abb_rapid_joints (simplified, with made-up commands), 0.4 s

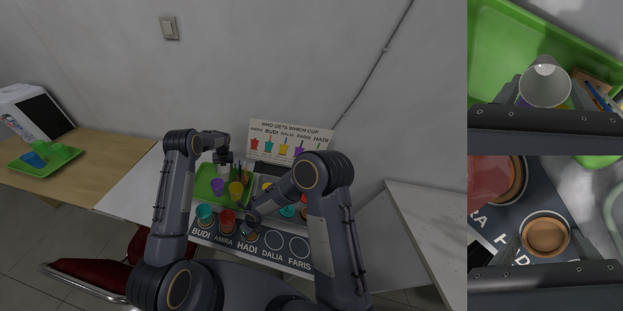R joints -35 62 -2 112 -41 23 14, 339 21 20, -1 0 -100, 87 -50 0, 84. L joints -1 59 -9 64 -15 57 24, 612 240 94, 0 0 -100, 34 -94 0, 75. Torso joints 526. Base. Camera 53 23 788, 69 19 -70, 27 -96 0
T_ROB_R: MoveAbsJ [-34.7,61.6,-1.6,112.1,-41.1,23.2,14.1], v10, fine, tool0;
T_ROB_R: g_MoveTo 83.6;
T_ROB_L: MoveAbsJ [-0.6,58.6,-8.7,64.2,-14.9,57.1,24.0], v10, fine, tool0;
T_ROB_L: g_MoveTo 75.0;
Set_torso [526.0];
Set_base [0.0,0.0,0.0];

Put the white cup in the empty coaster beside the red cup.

T_ROB_R: MoveAbsJ [-31.1,55.2,-0.2,113.8,-39.5,27.2,11.7], v100, fine, tool0;
T_ROB_R: g_MoveTo 86.6;
T_ROB_L: MoveAbsJ [-1.7,53.2,-6.9,63.2,-16.0,63.9,24.5], v150, fine, tool0;
T_ROB_L: g_MoveTo 69.0;
Set_base [-0.1,0.0,0.0];
